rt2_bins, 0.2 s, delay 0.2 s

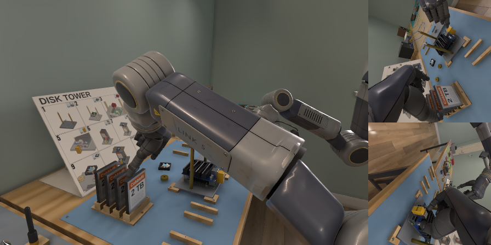R 463 -19 80, 59 2 -81, -2 100 1, 17, tips 17 25 124, 15 69 125, 7 43 69, -10 41 60, -22 40 54. L 601 196 143, 46 2 -89, -5 100 0, 54, tips 15 1 124, 15 -94 127, 6 -43 74, -10 -40 66, -21 -40 59. Base. Camera 339 552 362, 41 -87 -27, -90 -43 2

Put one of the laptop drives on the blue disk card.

0 133 100 147 127 132 117 213 128 128 128 128 128 128 127 128 130 128 128 129 128 128 129 129 128 127 128 128 128 105 128 128 128 128 130 128 128 129 128 128 128 128 128 128 128 128 128 128
